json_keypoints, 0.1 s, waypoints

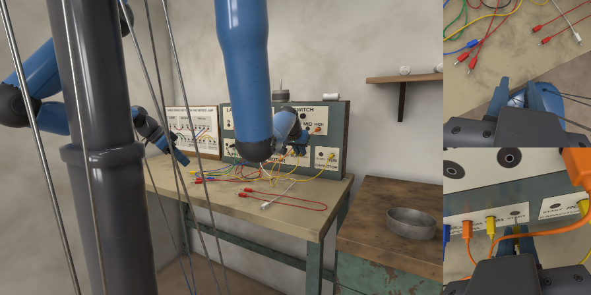R 623 -157 120, 69 0 -72, 0 -100 0, 12. L 235 134 141, 53 -38 -76, -58 -81 0, 27. Base. Camera -365 -493 373, 78 59 -22, 60 -80 -5
{"right": {"points": [539.7, -156.4, 206.4, 622.8, -140.7, 119.7, 622.7, -172.4, 119.8]}, "left": {"points": [171.9, 179.2, 231.9, 221.9, 114.9, 140.7, 249.1, 152.9, 140.7]}, "base": [0.0, 0.0, 0.000]}

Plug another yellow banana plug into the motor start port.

{"right": {"points": [560.2, -156.9, 204.9, 644.2, -146.2, 119.3, 644.3, -166.2, 119.2]}, "left": {"points": [171.8, 179.0, 231.4, 221.8, 114.7, 140.2, 248.9, 152.7, 140.3]}, "base": [0.6, -0.1, 0.000]}
